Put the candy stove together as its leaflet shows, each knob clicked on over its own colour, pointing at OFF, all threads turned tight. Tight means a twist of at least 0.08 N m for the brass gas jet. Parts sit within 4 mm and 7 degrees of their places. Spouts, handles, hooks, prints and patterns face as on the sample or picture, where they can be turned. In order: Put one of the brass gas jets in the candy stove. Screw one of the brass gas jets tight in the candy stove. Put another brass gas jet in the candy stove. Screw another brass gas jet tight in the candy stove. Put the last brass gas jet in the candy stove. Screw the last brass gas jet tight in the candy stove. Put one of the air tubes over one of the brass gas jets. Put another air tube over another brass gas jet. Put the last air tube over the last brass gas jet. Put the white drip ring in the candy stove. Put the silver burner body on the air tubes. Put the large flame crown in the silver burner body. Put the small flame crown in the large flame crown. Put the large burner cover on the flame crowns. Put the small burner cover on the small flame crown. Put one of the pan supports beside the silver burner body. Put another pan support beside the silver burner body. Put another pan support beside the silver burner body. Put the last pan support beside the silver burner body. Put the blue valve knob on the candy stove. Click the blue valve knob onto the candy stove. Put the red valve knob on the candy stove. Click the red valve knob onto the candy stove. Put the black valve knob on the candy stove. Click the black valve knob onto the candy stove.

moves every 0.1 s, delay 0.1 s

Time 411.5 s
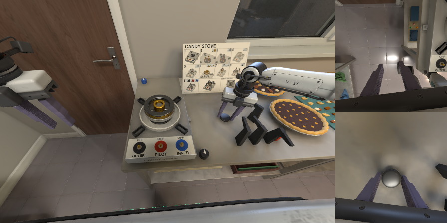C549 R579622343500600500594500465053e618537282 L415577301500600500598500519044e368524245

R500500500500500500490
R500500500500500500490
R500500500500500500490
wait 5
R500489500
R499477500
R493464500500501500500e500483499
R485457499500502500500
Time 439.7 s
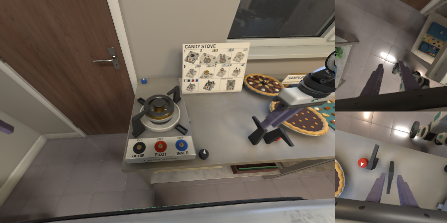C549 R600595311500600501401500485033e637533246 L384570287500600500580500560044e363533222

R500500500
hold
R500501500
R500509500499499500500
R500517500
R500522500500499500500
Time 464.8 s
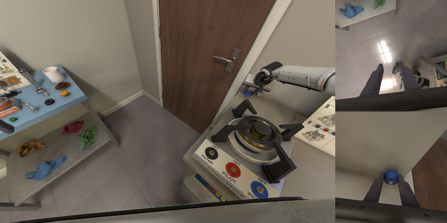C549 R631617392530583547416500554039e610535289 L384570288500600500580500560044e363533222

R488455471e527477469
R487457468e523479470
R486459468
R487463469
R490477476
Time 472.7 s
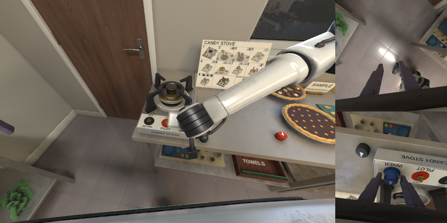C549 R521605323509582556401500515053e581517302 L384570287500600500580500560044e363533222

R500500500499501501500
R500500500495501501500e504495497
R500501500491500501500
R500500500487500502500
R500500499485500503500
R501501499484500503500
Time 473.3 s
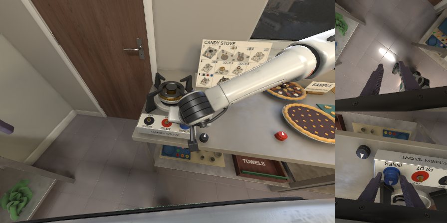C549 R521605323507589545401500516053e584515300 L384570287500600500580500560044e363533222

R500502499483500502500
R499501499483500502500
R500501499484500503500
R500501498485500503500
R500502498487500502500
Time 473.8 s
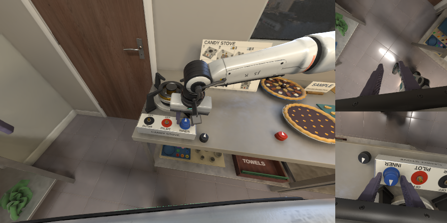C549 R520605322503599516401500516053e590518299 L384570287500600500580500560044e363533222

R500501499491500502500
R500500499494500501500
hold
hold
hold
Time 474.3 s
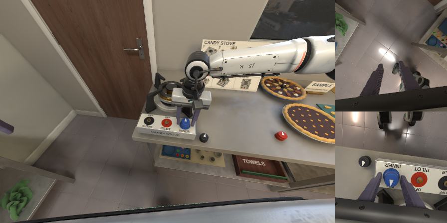C549 R520605322500600500401500516053e590521300 L384570287500600500580500560044e363533222

R500500500500500500460
R500500500500500500460
R500500500500500500460
R500501500501500500460
R500500500500500500490
R500500500500500500490
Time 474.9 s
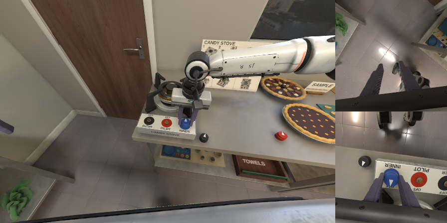C549 R520605322500600500401500516039e590521300 L384570287500600500580500560044e363533222

R500501500500500500490
R500501500
hold
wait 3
R501505500
R501508500500499500500
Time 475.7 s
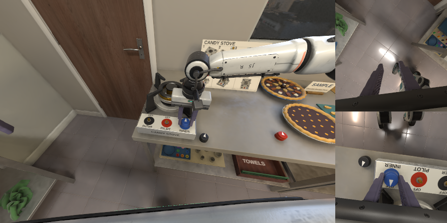C549 R520605322500600500401500516039e590521300 L384570287500600500580500560044e363533222

R501511500
R501513500
R501514500
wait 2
R501516500e497504502
R501517500
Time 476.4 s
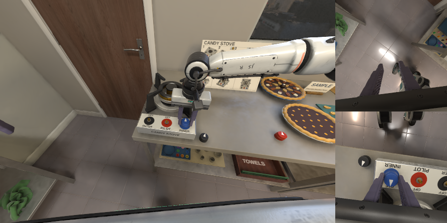C549 R520605322500600501401500515039e590522300 L384570288500600500580500560044e363533223

R501518500
hold
hold
hold
R501511500
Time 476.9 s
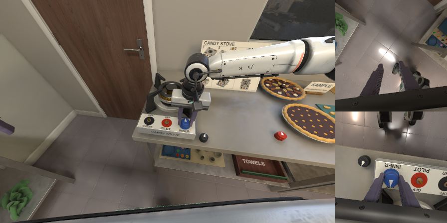C549 R520606323500600501401500515039e590522301 L384570288500600500580500560044e363533223

R501506500
R501503500
R501500500
R501499500
hold
hold
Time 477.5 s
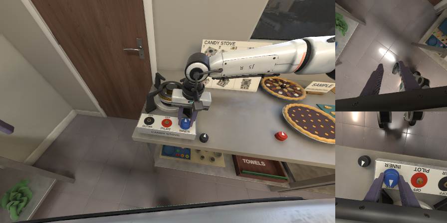C549 R520606322500600500401500515039e590521300 L384570287500600500580500560044e363533222

R501499500500500500514
hold
hold
hold
hold
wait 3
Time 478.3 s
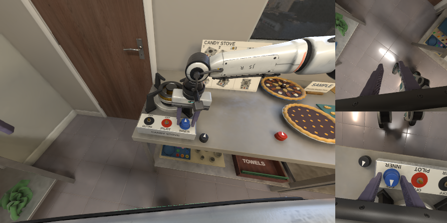C549 R521606322500600500401500515053e591521300 L384570287500600500580500560044e363533222

R500488500
R502476500500500500504
R513469499
R526470498
R541484498499499500500
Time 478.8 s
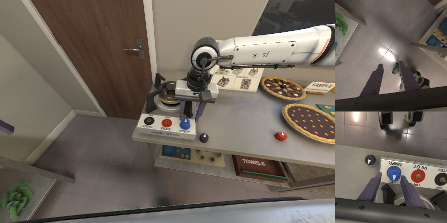C549 R525595322500600501401500515057e594518297 L384570287500600500580500560044e363533222

R550501497
R554509497500499499500e540506472
R554509497
R553508497
R554509496
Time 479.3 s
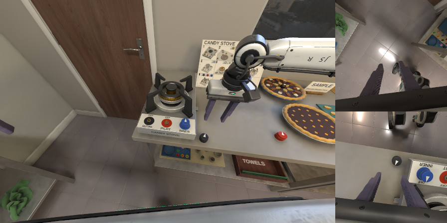C549 R552596320500600501401499513057e614519283 L384570287500600500580500560044e363533222

R554509497499499499500
R553509497
R553509497
R554509497
R554509497500499499500
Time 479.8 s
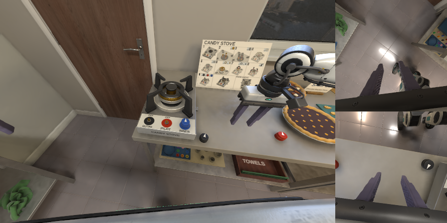C549 R581601318500600500401500512057e630527264 L384570287500600500580500560044e363533222

R554508497
R553508497
R553509497
R553509497500499500500
R554508497
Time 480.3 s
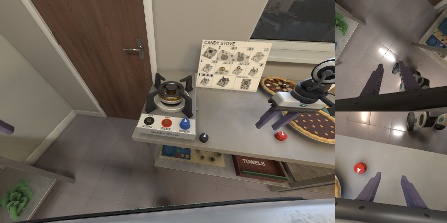C549 R611606316500600500401500511057e636534247 L384570287500600500580500560044e363533222

R553508497
R549509498
R534512499500499499500
R519514499
R507510500
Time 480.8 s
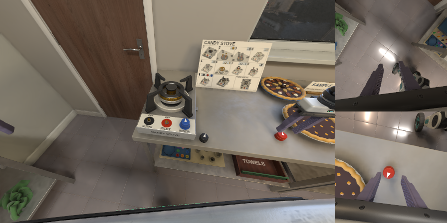C549 R635611315499600500400499510057e638536241 L384570287500600500580500560044e363533222

R502504500
R500500500
hold
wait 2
R499500501
hold
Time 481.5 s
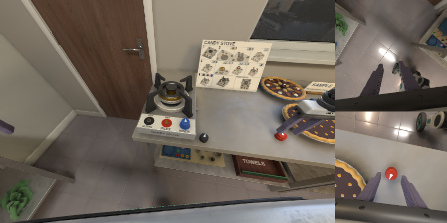C549 R636613315500600500400500510057e638536241 L384570287500600500580500560044e363533222

hold
hold
R500507499
R500514498
R500518498
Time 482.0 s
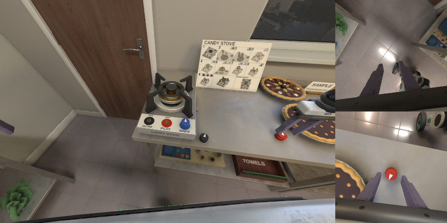C549 R636615315500600500400500510057e638537241 L384570287500600500580500560044e363533222

R500519499
R500516499
R500511500
R500506500
hold
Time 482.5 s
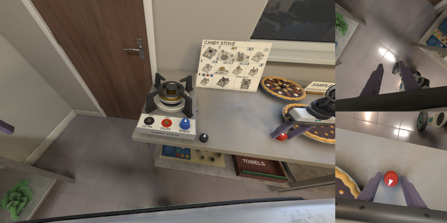C549 R636623315500600500400500510057e637537242 L384570287500600500580500560044e363533222

hold
R500499500501501500460
R500499500501501500460
R500500500500500500460
hold
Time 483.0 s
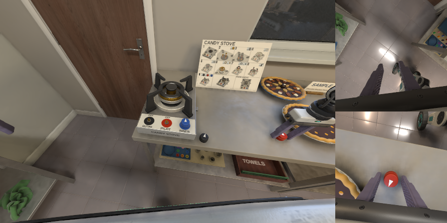C549 R636623315500600500401500511053e638537241 L384570287500600500580500560044e363533222

R500500500500500500460
R500500500500500500490
R500500500500500500490
R500500500500500500490
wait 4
R499489500
R495478501500499500500
R478475502
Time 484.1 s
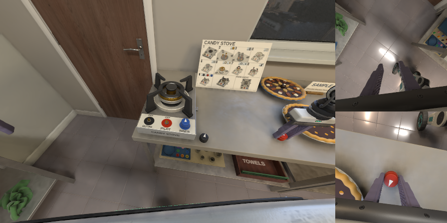C549 R636621314500600500401500510037e638537241 L384570287500600500580500560044e363533222

R461479503499498500500
R452485504499497500500
R449488504
R447490504500498501500
R447490504500497501500
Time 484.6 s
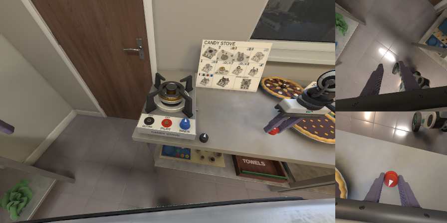C549 R613610316501600500400501507037e637535247 L384570287500600500580500560044e363533222

R447490504e492492525
R448489504500498500500e490489529
R448489504500498500500
R448489504500498501500
R448490504500497501500
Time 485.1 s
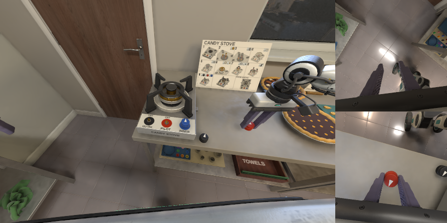C549 R587605318501600500400501503037e632532259 L384570287500600500580500560044e363533222

R447490504
R447490504500498501500e474486536
R447489504500498501500e471485535
R448488504500498500500
R448489504500497501500
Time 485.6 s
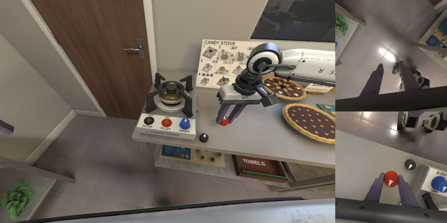C549 R558599321501600500400501498037e620525279 L384570287500600500580500560044e363533222

R448490504500497501500
R448490504500498501500
R447489504500498501500
R448489504501498500500
R448489504501498500500
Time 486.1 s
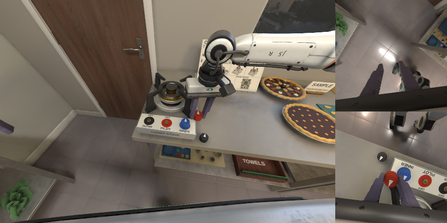C549 R529593323500600500400500494037e598521296 L384570287500600500580500560044e363533222

R449492504500498501500e456492515
R452502504500497501500
R458512503
R474520502501498501500
R490521501
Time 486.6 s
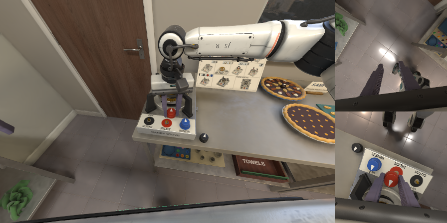C549 R502593325501600499401501490037e574520304 L384570287500600500580500560044e363533222

R499513500
R500504500500500500500
hold
hold
hold
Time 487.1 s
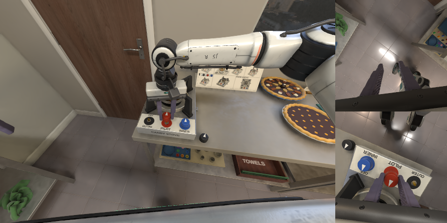C549 R499599325500600500401500489037e571523305 L384570287500600500580500560044e363533222

hold
R501500500
hold
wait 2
R500506500
R500512500
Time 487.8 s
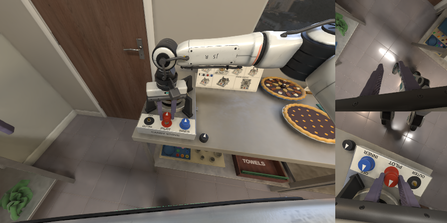C549 R500599325500600500401500489037e572523305 L384570287500600500580500560044e363533222

R500513500500500501500
R499510500
R500509500
R500509500
R500509500
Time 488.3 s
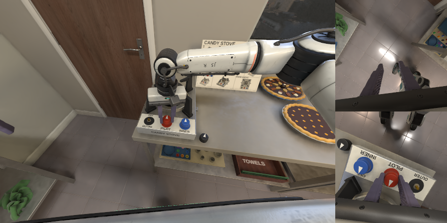C549 R500605325499600500401499489037e572526306 L384570287500600500580500560044e363533222

R500509500
R500511500
R500514500
R500515500
hold
hold
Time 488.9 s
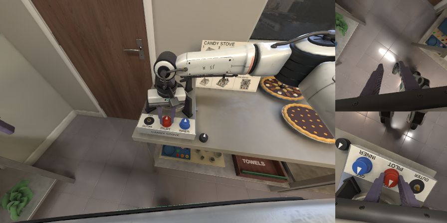C549 R499606326499600501401500489037e571527307 L384570288500600500580500560044e363533223

R501517499
R501518499
R501518499
hold
hold
R501511499
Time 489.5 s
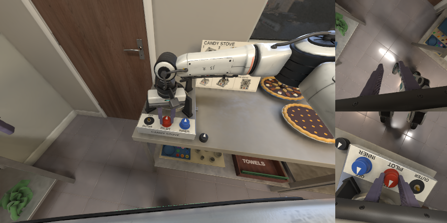C549 R499607326499600501401499489037e571527307 L384570288500600500580500560044e363533223

R501506499
R501503499
R501500499
hold
R500500500
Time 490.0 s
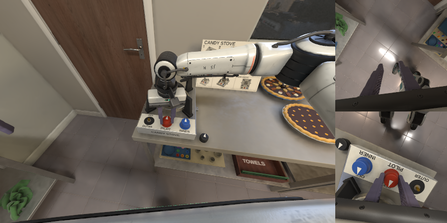C549 R500606325499600500401499489037e572527306 L384570287500600500580500560044e363533222

hold
hold
R500500500500500500515
hold
hold
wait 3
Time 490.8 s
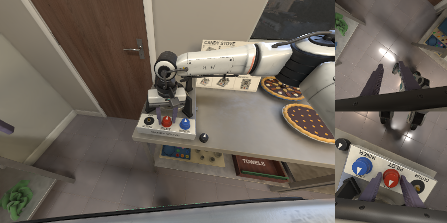C549 R500606325499600500401499489052e572527306 L384570287500600500580500560044e363533222

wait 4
R499501500
hold
hold
hold
R501492500
R501485500500500499500
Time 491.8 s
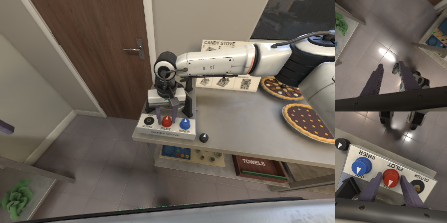C549 R499606325499600500401499489052e571527306 L384570287500600500580500560044e363533222

R500482500
R500485500
R500491500
hold
hold
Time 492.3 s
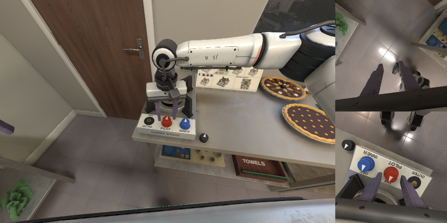C549 R499599325500600500401500489052e571523305 L384570287500600500580500560044e363533222

R500500501500500500460
R500500501500500500460
R500500500500500500460
R500500500500500500462
hold
hold
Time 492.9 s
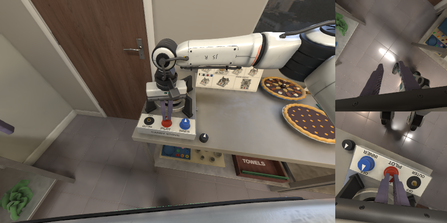C549 R499599325500600500401500489002e571523305 L384570287500600500580500560044e363533222

R500501500
R500504500
R500508500
R500510500
R500509499
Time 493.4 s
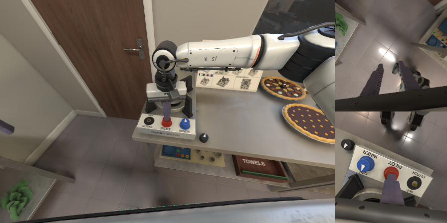C549 R499601325500600500401500489000e571524305 L384570287500600500580500560044e363533222

R501513499
R501516500
R501517500
hold
hold
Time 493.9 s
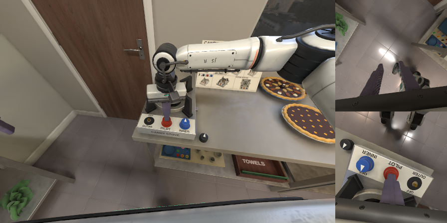C549 R499601326500600501401500489000e571525306 L384570288500600500580500560044e363533223

R501508500
R501499500
R501491499
R500485499500500500540
R500489500500500500540
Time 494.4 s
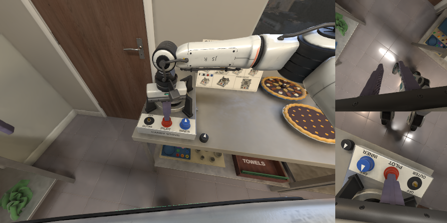C549 R500599325500600500401500489000e572524305 L384570287500600500580500560044e363533222

R500496501500500500540
R500500500500500500540
R500500500500500500534
hold
hold
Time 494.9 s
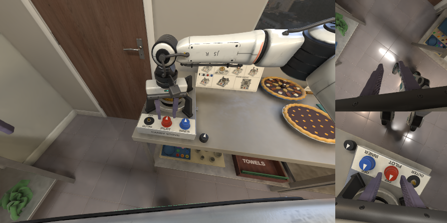C549 R500597325500600500401500489057e572522305 L384570287500600500580500560044e363533222

hold
R506491498500493500500
R514484496500485500500
R529490491500476500500
R544502487500469500500
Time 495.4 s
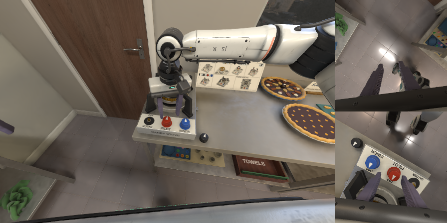C549 R504593324500600500404500473057e575521304 L384570287500600500580500560044e363533222

R552508486500466500500e551504484
R553510485500466500500
R551512485500465500500
R549516486499465499500
R541526489499466499500
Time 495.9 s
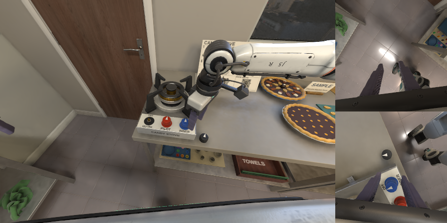C549 R532598316499600501439500421057e601524295 L384570287500600500580500560044e363533222

R531536491499468499500
R518535495500474499500
R507526498500482500500
R501514499500491500500
R500504500
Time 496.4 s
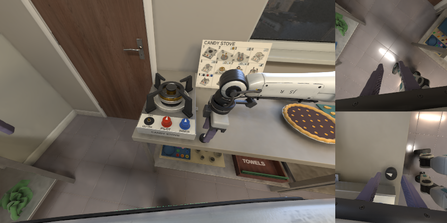C549 R543613312499600500482500402057e613533287 L384570287500600500580500560044e363533222

hold
hold
R500507501
R501514501500501499500e497502503
R501517500
R500516500
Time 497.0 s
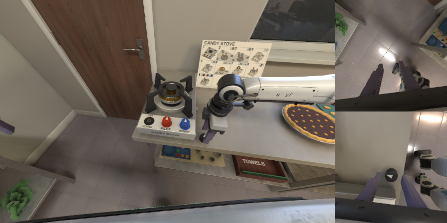C549 R543617312500600500482500402057e612535287 L384570287500600500580500560044e363533222

R500515499
R500511500
hold
R500501500
R500500500500500500460
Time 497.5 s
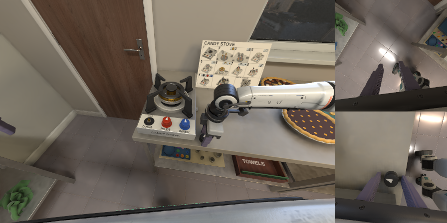C549 R543624312501600500482500402057e612538288 L384571287500600500580500560044e363533222

R500500500500500500460
R500500500500500500460
R500500500500500500460
R500500500500500500490
R500500500500500500490
R500500500500500500490
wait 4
R500489500
